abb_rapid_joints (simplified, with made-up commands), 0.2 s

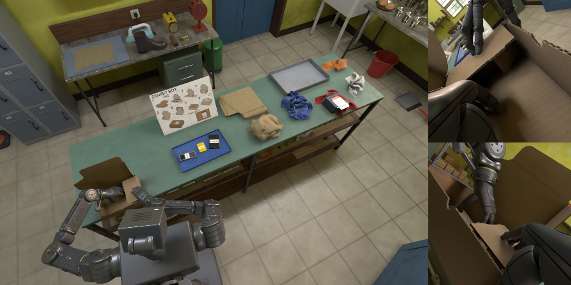R joints 30 12 -69 113 -7 -64 46, 427 126 880, 33 23 -92, 75 53 40, 81, tips 13 -11 103, 20 94 102, 2 98 103, -12 94 101, -24 88 86. L joints 38 59 -51 92 96 -59 -58, 479 257 834, 1 -1 -100, -28 96 -1, 57, tips 12 -1 104, 16 -65 105, 4 -76 105, -10 -77 102, -23 -78 90. Torso joints 728. Base. Camera -117 -182 2177, 51 -14 -85, -28 -96 -1
T_ROB_R: MoveAbsJ [30.0,12.1,-68.7,112.5,-6.9,-64.4,45.7], v10, fine, tool0;
T_ROB_R: g_MoveTo 80.6;
T_ROB_R: Set_thumb [12.7,-10.7,103.2];
T_ROB_R: Set_index [19.8,93.7,102.4];
T_ROB_R: Set_middle [2.4,98.3,102.8];
T_ROB_R: Set_ring [-11.9,94.2,100.7];
T_ROB_R: Set_little [-23.8,87.9,85.7];
T_ROB_L: MoveAbsJ [38.0,58.6,-51.4,92.3,96.5,-59.2,-58.0], v10, fine, tool0;
T_ROB_L: g_MoveTo 56.6;
T_ROB_L: Set_thumb [12.0,-1.4,104.2];
T_ROB_L: Set_index [16.2,-65.0,104.9];
T_ROB_L: Set_middle [3.8,-76.1,104.7];
T_ROB_L: Set_ring [-10.2,-77.2,102.0];
T_ROB_L: Set_little [-22.8,-77.7,90.4];
Set_torso [727.5];
Set_base [0.0,0.0,0.0];

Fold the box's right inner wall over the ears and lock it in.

T_ROB_R: MoveAbsJ [30.7,11.8,-69.2,110.4,-3.0,-65.2,44.4], v50, fine, tool0;
T_ROB_R: g_MoveTo 77.6;
T_ROB_R: Set_thumb [12.2,-10.6,103.6];
T_ROB_R: Set_index [16.8,68.7,108.4];
T_ROB_R: Set_middle [6.4,68.3,106.8];
T_ROB_R: Set_ring [-7.9,81.6,104.6];
T_ROB_R: Set_little [-23.7,88.0,85.8];
T_ROB_L: MoveAbsJ [37.7,57.8,-52.1,91.2,95.8,-59.1,-58.4], v40, fine, tool0;
T_ROB_L: g_MoveTo 60.3;
T_ROB_L: Set_thumb [12.6,-2.8,105.1];
T_ROB_L: Set_index [17.8,-76.0,105.6];
T_ROB_L: Set_middle [3.8,-76.3,104.9];
T_ROB_L: Set_ring [-10.2,-77.6,102.1];
T_ROB_L: Set_little [-22.9,-77.7,90.4];
Set_torso [725.5];
Set_base [0.0,0.1,0.0];
